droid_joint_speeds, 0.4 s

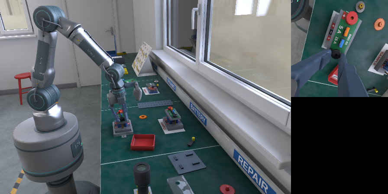R joints 8 13 125 4 37 60, 460 -46 96, 9 3 -100, 94 33 10, 24. Torso joints 64. Base. Camera 647 -1026 629, -7 92 -39, 100 5 -5

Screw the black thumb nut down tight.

[-0.05, -0.04, 0.05, -0.30, 0.01, 2.42, 0.62, 0.000, 0.000, 0.000, 0.000]
